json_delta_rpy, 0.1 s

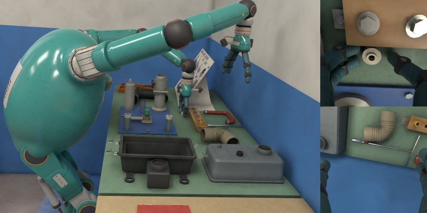R 589 -363 302, 0 0 -100, 0 100 0, 126, tips 0 -75 146, 12 74 147, -12 74 147. L 563 8 17, 0 0 -100, -26 -97 0, 40, tips 0 29 146, 12 -28 146, -12 -28 147. Base. Camera -125 -1424 572, 35 88 -32, 94 -34 7

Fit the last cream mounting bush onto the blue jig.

{"left": {"grip": 0.25, "thumb": {"thumb_x": 0.0, "thumb_y": -1.0, "thumb_z": 0.0}, "middle": {"middle_x": 0.0, "middle_y": 1.1, "middle_z": 0.0}}}
